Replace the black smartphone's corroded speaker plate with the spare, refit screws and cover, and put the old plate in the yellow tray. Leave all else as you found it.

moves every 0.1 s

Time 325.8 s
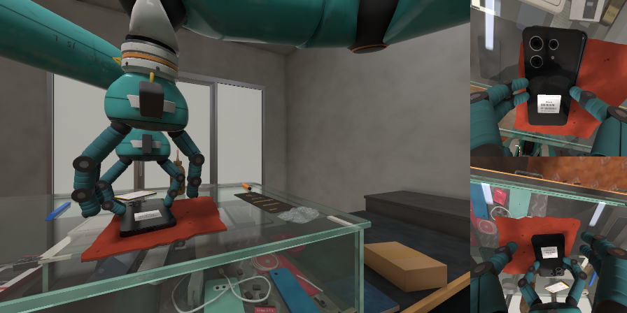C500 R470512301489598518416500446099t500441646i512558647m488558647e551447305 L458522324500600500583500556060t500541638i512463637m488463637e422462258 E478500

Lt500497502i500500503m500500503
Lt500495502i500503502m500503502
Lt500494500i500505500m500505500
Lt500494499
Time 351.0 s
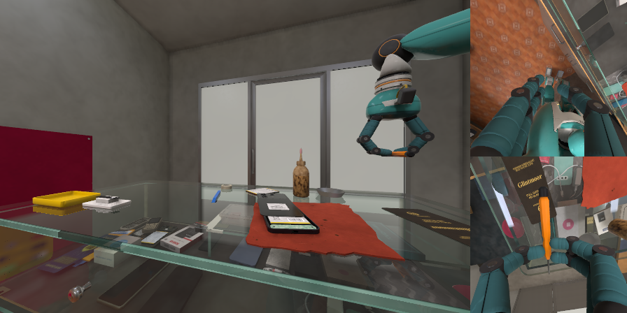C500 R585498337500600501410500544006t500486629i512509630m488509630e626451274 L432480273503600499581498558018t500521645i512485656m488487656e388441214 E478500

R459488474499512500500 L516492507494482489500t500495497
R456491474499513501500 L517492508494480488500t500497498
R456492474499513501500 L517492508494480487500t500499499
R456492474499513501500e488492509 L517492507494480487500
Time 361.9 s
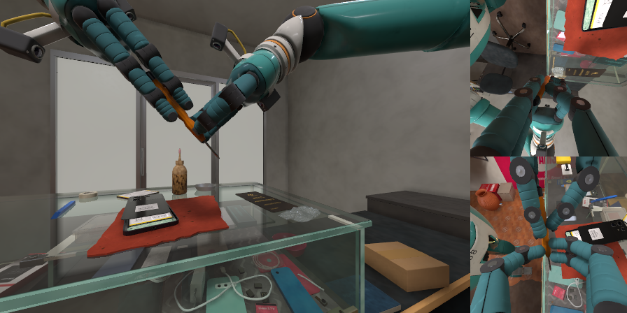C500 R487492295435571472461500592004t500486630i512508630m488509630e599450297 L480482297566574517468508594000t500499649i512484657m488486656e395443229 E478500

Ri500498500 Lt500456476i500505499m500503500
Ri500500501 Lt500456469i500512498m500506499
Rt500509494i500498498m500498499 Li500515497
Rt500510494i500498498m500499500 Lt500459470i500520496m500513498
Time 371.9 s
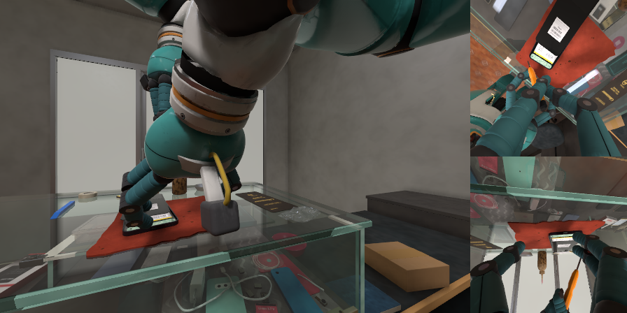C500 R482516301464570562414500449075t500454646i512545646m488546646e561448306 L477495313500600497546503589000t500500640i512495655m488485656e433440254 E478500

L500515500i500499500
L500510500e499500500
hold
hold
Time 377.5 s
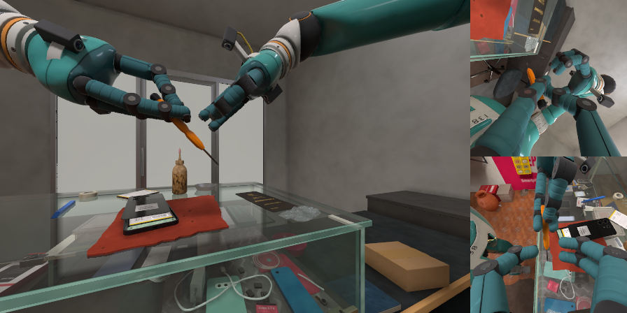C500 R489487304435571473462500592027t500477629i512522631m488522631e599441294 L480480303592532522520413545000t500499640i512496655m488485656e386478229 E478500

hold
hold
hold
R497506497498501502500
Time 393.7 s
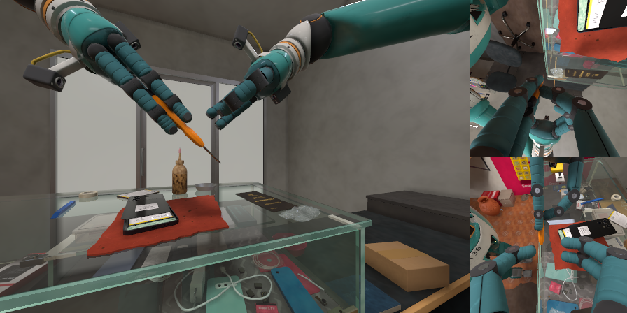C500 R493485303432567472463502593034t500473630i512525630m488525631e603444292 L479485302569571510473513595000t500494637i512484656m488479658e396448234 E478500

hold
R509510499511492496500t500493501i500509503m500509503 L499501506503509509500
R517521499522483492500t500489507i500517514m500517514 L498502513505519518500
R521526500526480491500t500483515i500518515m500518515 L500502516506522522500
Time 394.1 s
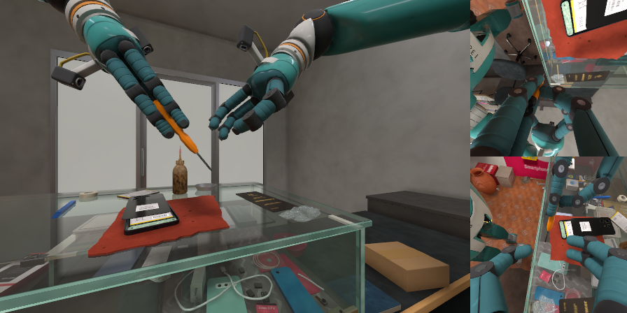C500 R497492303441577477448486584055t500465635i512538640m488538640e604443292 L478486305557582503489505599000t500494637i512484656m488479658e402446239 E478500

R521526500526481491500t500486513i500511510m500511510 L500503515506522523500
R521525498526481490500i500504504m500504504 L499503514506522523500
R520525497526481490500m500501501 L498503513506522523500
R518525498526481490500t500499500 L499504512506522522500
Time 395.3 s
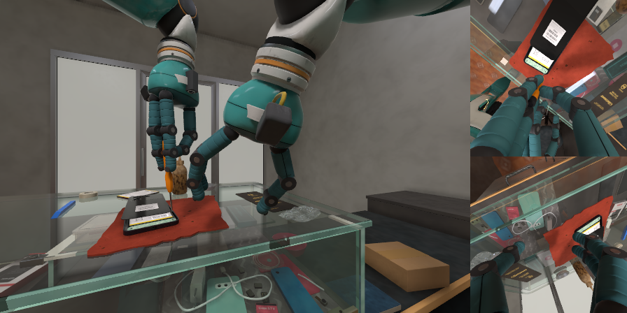C500 R498513302469587538405472487075t500453646i512545647m488545647e588437297 L476499315500600500546500589000t500494637i512484656m488480658e432442255 E478500

R475505497520486493500 L500503500
R475504497520485493500e455493505
R475504497520485493500e455494503
R475505497520485493500e455497502
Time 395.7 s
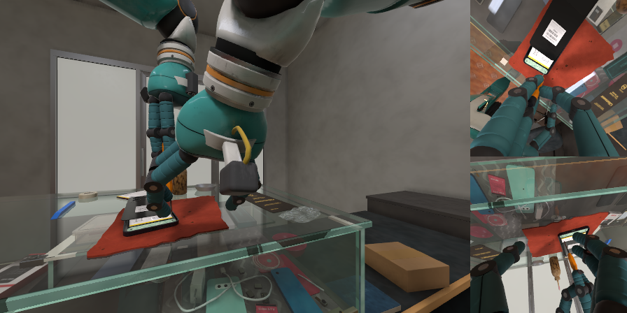C500 R487515301466576555409490459075t500453646i512545647m488545647e568434299 L476499316500600500546500589000t500493637i512483656m488480658e432442255 E478500

R477506498518486494500
R486502499512492496500
R495500500
R500500500
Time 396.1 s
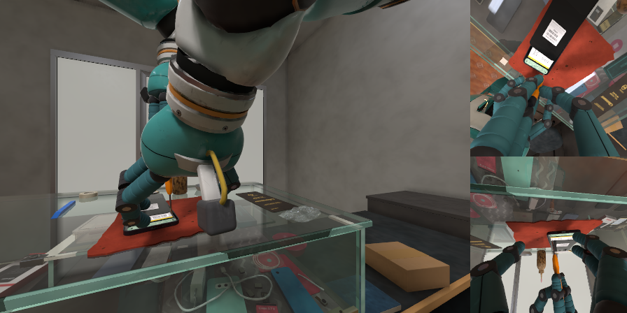C500 R481515301464569562414500450075t500453646i512545647m488545647e556434299 L476499316500600500546500589000t500493637i512483656m488480658e432442255 E478500

hold
hold
hold
L502500499500522500500
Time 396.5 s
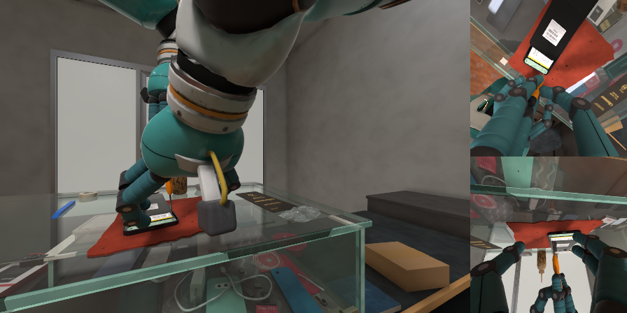C500 R481516301464569562414500450075t500453646i512545647m488545647e556434300 L476499316500600500549500587000t500494637i512484656m488480658e431442255 E478500

L504500498500543500500e500503501
L505501497500551500500e500504502
L504500497500552500500e498505502
L503501496499552500500
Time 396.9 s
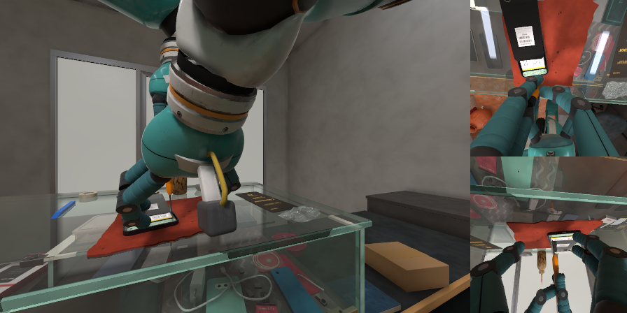C500 R481516301464570562414500450075t500453646i512545647m488545647e556434300 L478499314500600500596500528000t500493637i512483656m488480658e431444256 E478500

L503500495499552500500
L502499495500552499500
L500500495500552499500
L499500495500552500500
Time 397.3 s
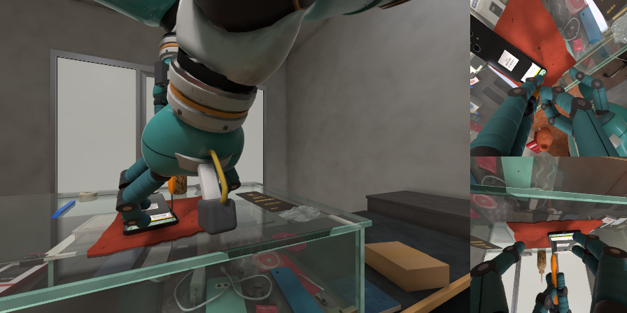C500 R481515301464569562414500450075t500453646i512545647m488545647e556434300 L478499312500600500587500451000t500493637i512483656m488480658e429447256 E478500

L498500495499552500500
L497500496499552500500
L496501497500552500500e494504499
L496501497500551499500e495503499
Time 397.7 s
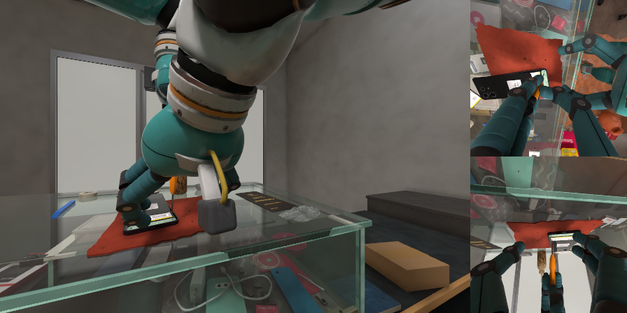C500 R481515301464569562414500450075t500453646i512545647m488545647e556434300 L477499310500600500528500404000t500494636i512483656m488480658e426450256 E478500

L495500498499552499500
L495500500499553500500
L495501501500549500500
L497501500500530500500
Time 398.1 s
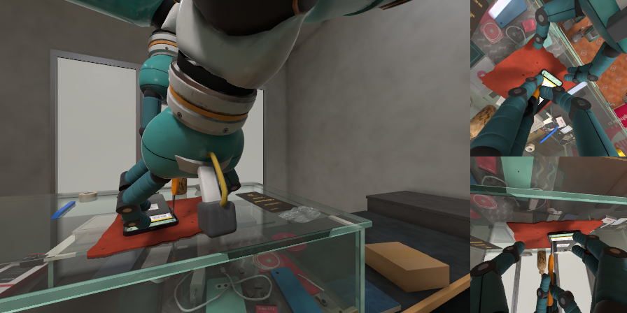C500 R481516301464570562414500450075t500453646i512545647m488545647e556435299 L475500310500600500457500409000t500493637i512483656m488480658e424453256 E478500

L499502500500511500500
hold
L501501500
hold
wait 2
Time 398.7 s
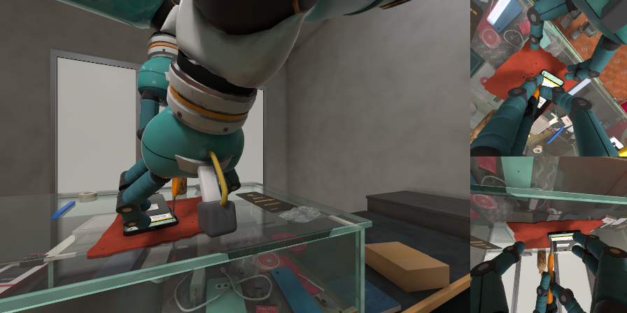C500 R481516301464569562414500450075t500453646i512545647m488545647e556435299 L475500310500600500454500411000t500493637i512483656m488480658e424454256 E478500

L500501500
L499503500
L499504500
L500503501
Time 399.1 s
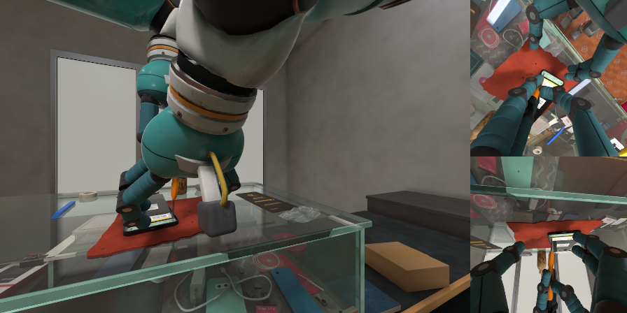C500 R481516301464569562414500450075t500453646i512545647m488545647e556435299 L475501310500600500454500411000t500494636i512483656m488480658e424454256 E478500

L500502501
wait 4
L500501500
L500502500
L500503500
hold
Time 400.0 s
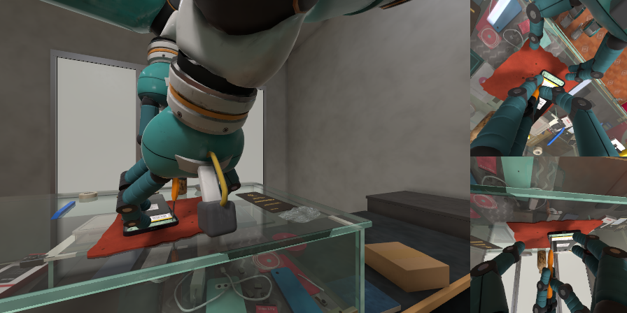C500 R481516301464569562414500450075t500453646i512545647m488545647e556435299 L475502311500600500454500411000t500493636i512483656m488480658e424455257 E478500

L500504500
hold
hold
hold
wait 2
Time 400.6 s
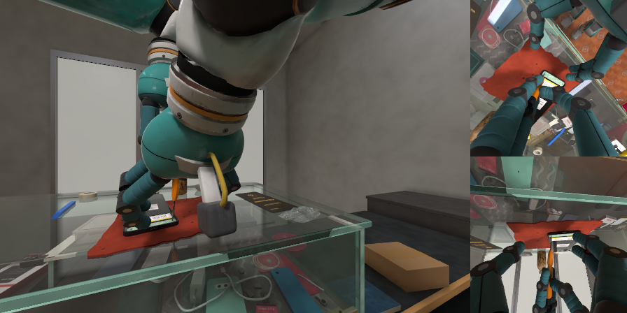C500 R481516301464570562414500450075t500453646i512545647m488545647e556435300 L475502311500600501454501411000t500493636i512483656m488480657e424455257 E478500

L501503499499481500500
L503503499499463501500
L504504500499456501500
L505503500500455500500
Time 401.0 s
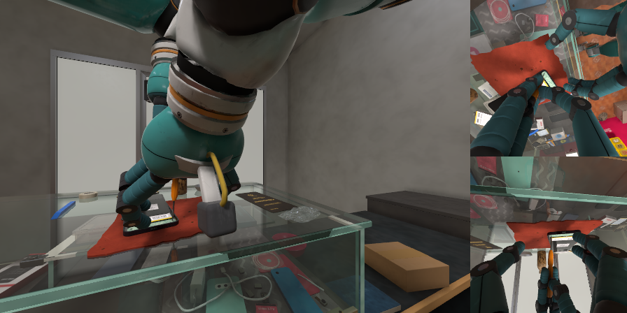C500 R481516301464569562414500450075t500453646i512545647m488545647e556435300 L476502311500600500504500400000t500493636i512483656m488480658e425453257 E478500

L504503501500455500500
L504503502500454500500e506493501
L504503503499455500500e506493500
L503503503499455500500
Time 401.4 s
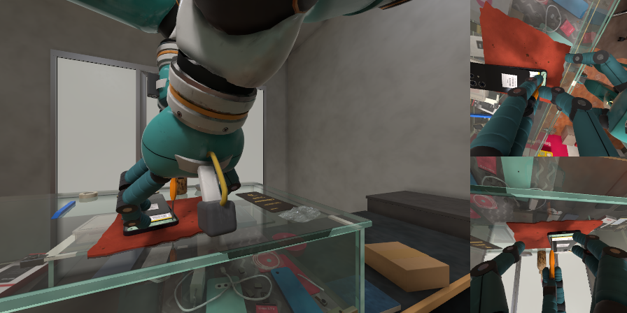C500 R481516301464569562414500450075t500453646i512545647m488545647e556435300 L478502312500600500566500425000t500493636i512483656m488480658e427450257 E478500

L502503504500455500500
L502503504500455500500
L501503505500454500500
L500503505500454500500
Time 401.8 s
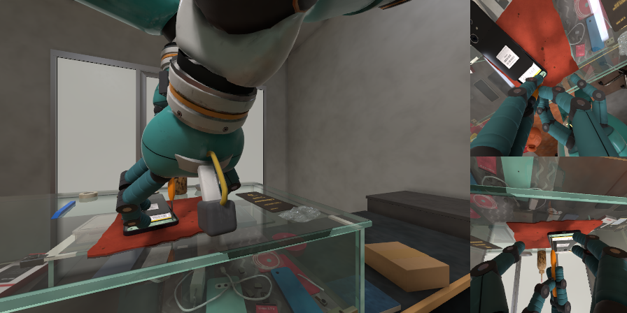C500 R481516301464569562414500450075t500453646i512545647m488545647e556434300 L479502314500600501598500482000t500493636i512483656m488480657e429449257 E478500

L500503505500454500500
L499503505500455500500
L498503504500455500500
L497503504500454500500
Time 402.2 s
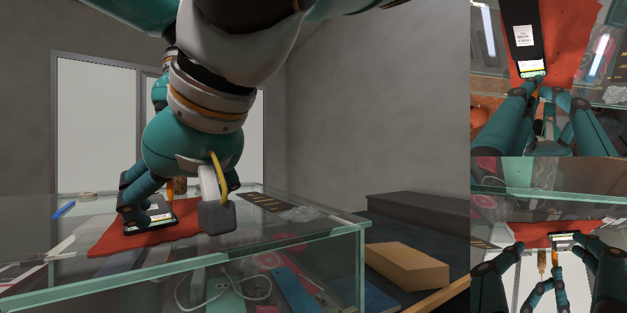C500 R481516301464569562414500450075t500453646i512545647m488545647e556434300 L478502315500600500588500548000t500493636i512483656m488480657e431447257 E478500

L496503503500455500500e502493498
L496503503500455500500
L496503502500454500500
L496503501500455500500
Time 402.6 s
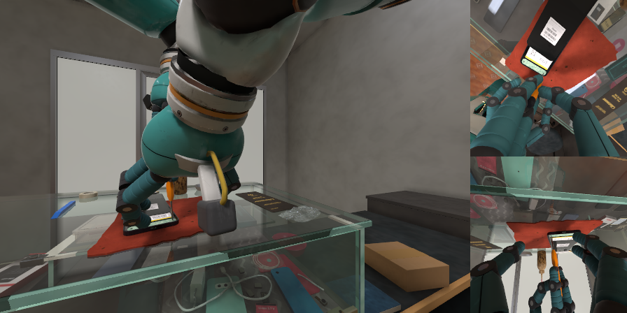C500 R481516301464569562414500450075t500453646i512545647m488545647e556434300 L476502316500600500539500592000t500492636i512483656m488480657e432444256 E478500

L495503500500455500500
L495503500500454500500
L496503499501455500500
L496503498501455500500
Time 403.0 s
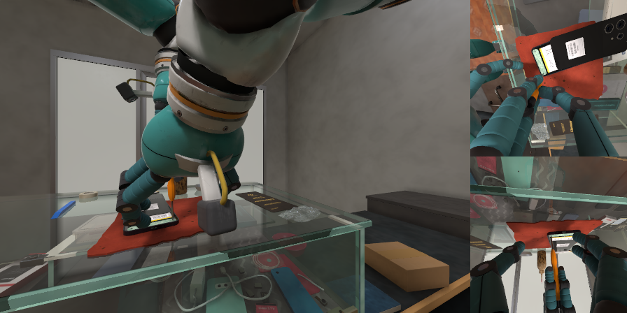C500 R481516301464569562414500450075t500453646i512545647m488545647e556434300 L474502316500600501473499596000t500493636i512483656m488480657e432441255 E478500

L496503497500454500500
L496503497500454500500e502490496
L497503497500455500500
L498503496500454500500
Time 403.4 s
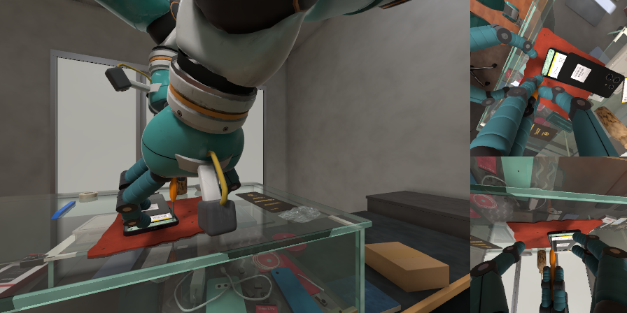C500 R481516301464569562414500450075t500453646i512545647m488545647e556434300 L473502315500600500419500558000t500493636i512483656m488480657e432437252 E478500

L499503495500455500500
L499503496500458500500
L499503498500473500500
L500503499
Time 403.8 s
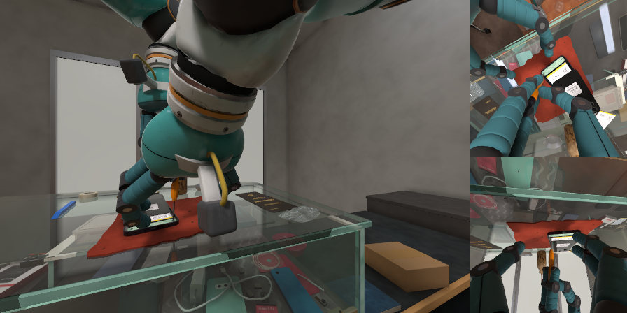C500 R481516301464569562414500450075t500453646i512545647m488545647e556435300 L472502313500600500401500513000t500492636i512483656m488480657e432434251 E478500

hold
hold
hold
L500499500
L500496501500503501500
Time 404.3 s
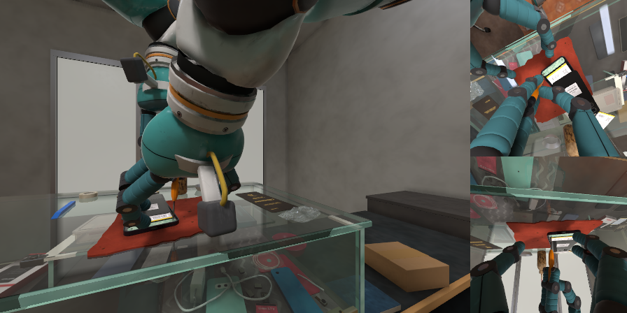C500 R481516301464570562414500450075t500453646i512545647m488545647e556434300 L472502313500600500401500514000t500493636i512483656m488481657e432433250 E478500

L500496503500523500500
L501498505500545500500
L501500505500556500500
L503500505499557500500
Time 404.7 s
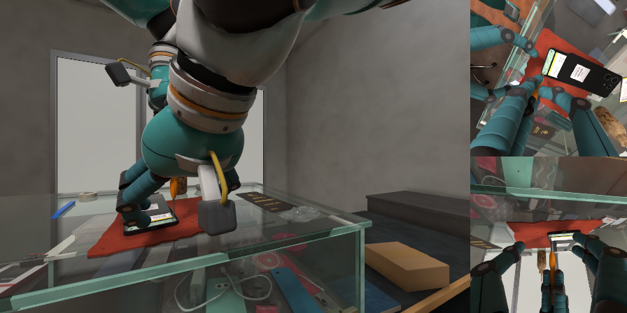C500 R481516301464569562414500450075t500453646i512545647m488545647e556434299 L473501315500600500431499572000t500493636i512483656m488481657e432437252 E478500

L504500504499557500500
L505501504500556499500e501508505
L505500503500557499500
L505500501500558500500
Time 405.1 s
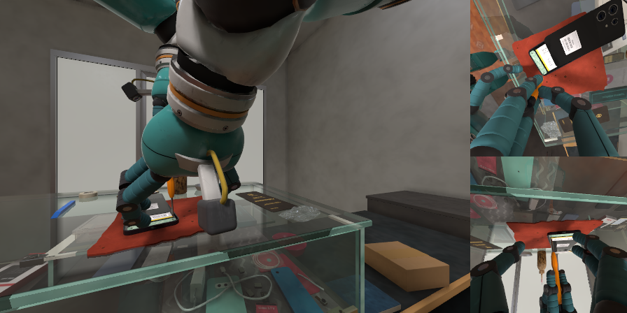C500 R481515301464569562414500450075t500453646i512545647m488545647e556434300 L475500316500600500509500600000t500492636i512482656m488481657e432441255 E478500

L506500500500556500500
L506501498500556500500
L505500497500558499500
L504500497499557499500
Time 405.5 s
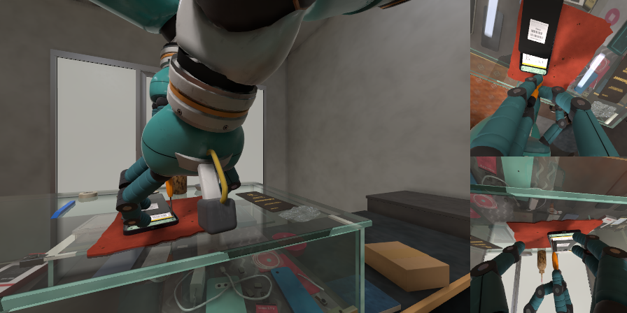C500 R481515301464569562414500450075t500453646i512545647m488545647e556434300 L477500315500600500581499559000t500493636i512482656m488481657e431445256 E478500

L504500496499557500500
L503500495500557500500
L502500494500558500500e495503499
L500500494499557499500e495503499
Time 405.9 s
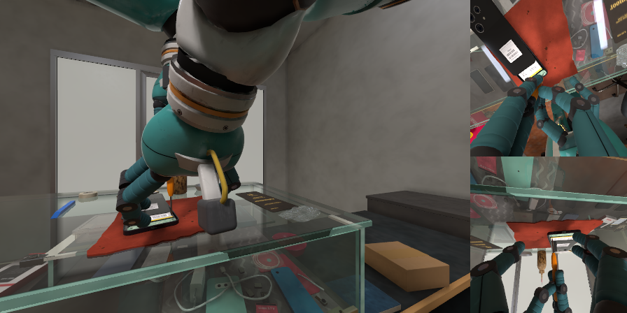C500 R481515301464569562414500450075t500453646i512545647m488545647e556434300 L479500313500600500597500477000t500493636i512482656m488481657e430447257 E478500

L499500494499557499500
L497500495500556500500
L497500496500557500500
L496500496499557500500
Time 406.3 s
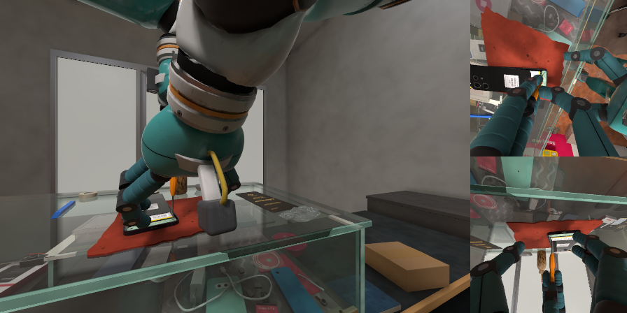C500 R481516301464569562414500450075t500453646i512545647m488545647e556434300 L477500311500600500546500411000t500492636i512482656m488481657e427450257 E478500

L495500497499557500500
L494500498499557499500
L494500499499556499500
L495500501500553500500
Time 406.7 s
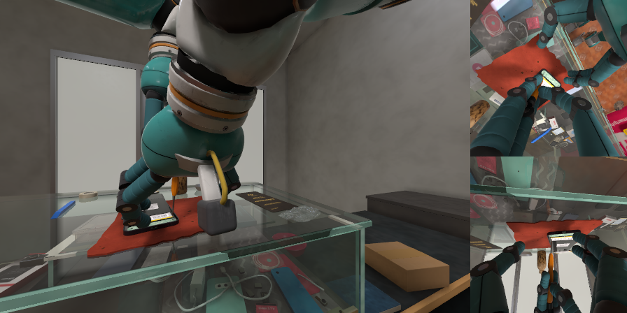C500 R481515301464569562414500450075t500453646i512545647m488545647e556434300 L475500310500600500464500407000t500493636i512482656m488481657e424454257 E478500

L497501501500534500500
L499502500
hold
L500501500500500500500
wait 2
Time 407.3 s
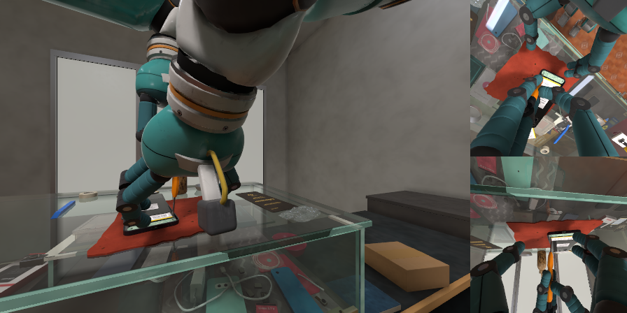C500 R481515301464569562414500450075t500453646i512545647m488545647e556434300 L474501310500600500446500416000t500492636i512482656m488481657e424455257 E478500

hold
L500502500
L500503499
L500503499e499498499
L500502500
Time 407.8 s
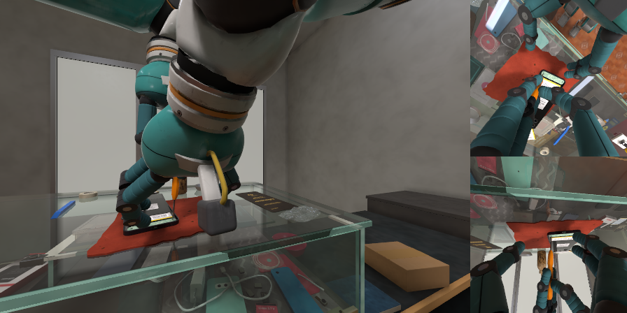C500 R481516301464569562414500450075t500453646i512545647m488545647e556434300 L474502310500600500446500416000t500492636i512482656m488481657e424455257 E478500

L500502500
L500503500
L499503500
L499504500
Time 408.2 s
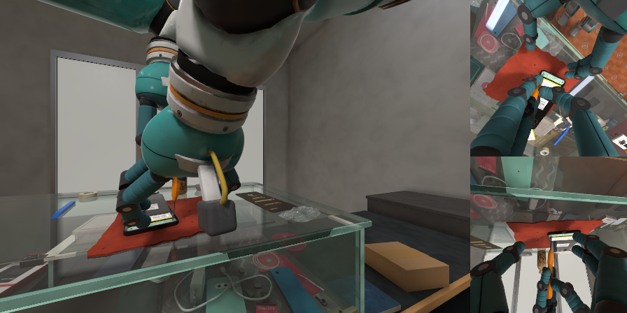C500 R481516301464569562414500450075t500453646i512545647m488545647e556434300 L474502310500600500446500416000t500493636i512482656m488481657e423455257 E478500

hold
L500504500499497500500
L501504500499481500500
L503504500500463501500
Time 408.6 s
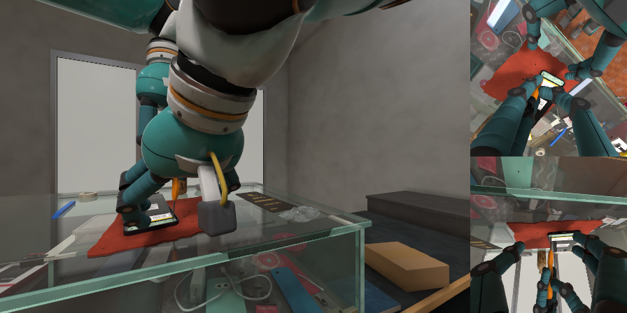C500 R481516301464570562414500450075t500453646i512545647m488545647e556435300 L475502310501600500456500410000t500492636i512482656m488481657e423455257 E478500

L504504500500455501500
L505504500500454501500
L504504501499454500500
L504504503499453500500
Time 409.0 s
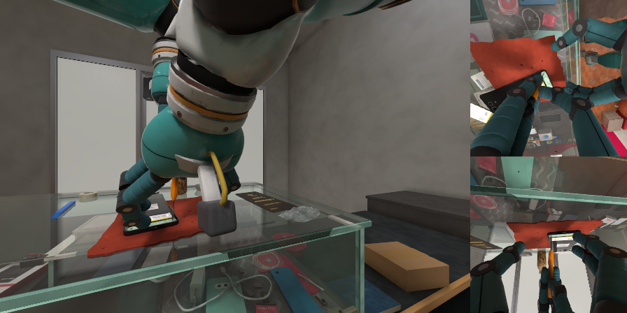C500 R481516301464569562414500450075t500453646i512545647m488545647e556435300 L477502310500600500521500402000t500492636i512483656m488481657e425453257 E478500

L504504503500453501500
L503504503500453501500
L502504504500454500500e505494500
L501504505500453500500
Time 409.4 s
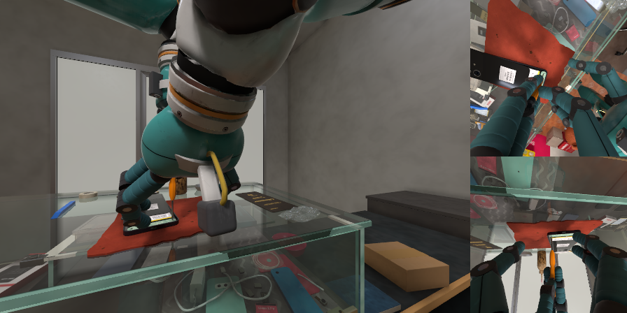C500 R481516301464569562414500450075t500453646i512545647m488545647e556434300 L478502312500600501579500438000t500493636i512483656m488481657e427450257 E478500

L501504505500453500500
L500504505500454500500
L499504505500454500500
L499504505500453500500
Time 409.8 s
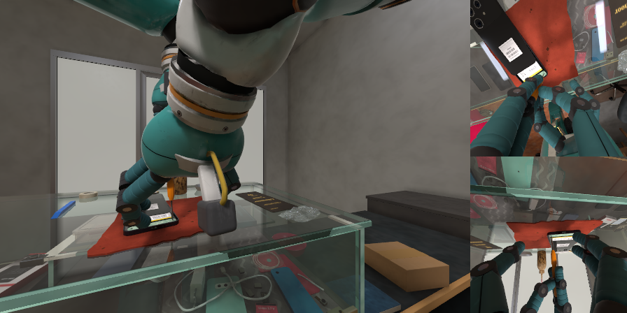C500 R481516301464569562414500450075t500453646i512545647m488545647e556434300 L478502314500600501600500502000t500493636i512483656m488481657e430448257 E478500

L498504504500453500500
L497504504500453500500
L496504504500454500500
L496504503500454500500
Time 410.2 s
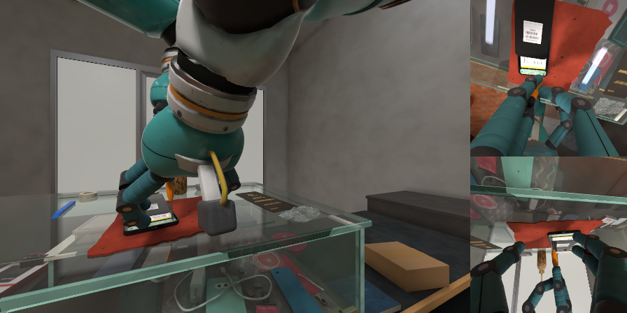C500 R481516301464569562414500450075t500453646i512545647m488545647e556434300 L477502316500600500576500566000t500492636i512483656m488481657e431446257 E478500

L496504502500454500500e501493497
L495504502500453500500
L495504501500453500500
L495504500500454500500
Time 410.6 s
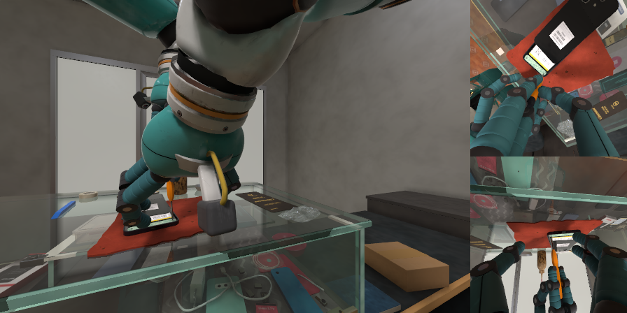C500 R481516301464569562414500450075t500453646i512545647m488545647e556434300 L475502317500600500517500598000t500492635i512483656m488481657e432443256 E478500

L495504499500454500500
L495504498500454500500
L496504497500454500500
L496504497500453501500
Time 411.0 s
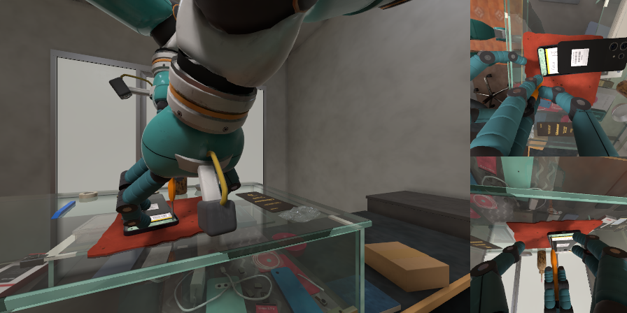C500 R481516301464569562414500450075t500453646i512545647m488545647e556434300 L473502316500600500451500587000t500493636i512483656m488481657e431440254 E478500

L497504496500453501500
L498504495500453501500
L498504495500454500500e502488494
L499504496500458500500
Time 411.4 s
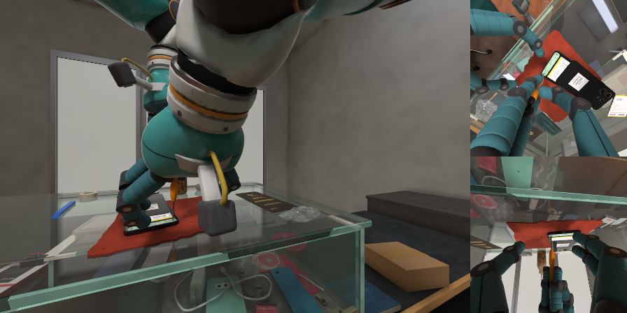C500 R481516301464569562414500450075t500453646i512545647m488545647e556434300 L472502314500600500407500536000t500492636i512482656m488481657e431436252 E478500

L499504497500473501500
L500504499500490501500
hold
hold
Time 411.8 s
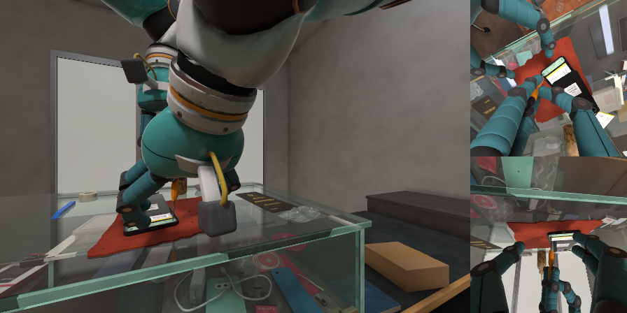C500 R481516301464569562414500450075t500453646i512545647m488545647e556435300 L472502313500600500401500513000t500492635i512482656m488481657e432434251 E478500

L499500500
L499497501500504500500
L500497503500523500500
L501498505500545500500
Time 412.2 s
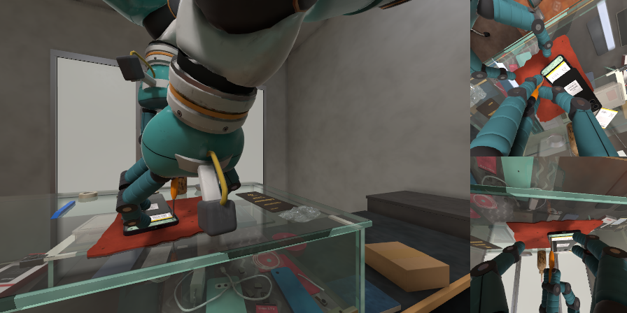C500 R481516301464569562414500450075t500453646i512545647m488545647e556434299 L472501314500600500404499527000t500493636i512482656m488482657e432435251 E478500

L502500505499555500500
L503500506499557499500
L505501505500557499500
L505501504500557500500
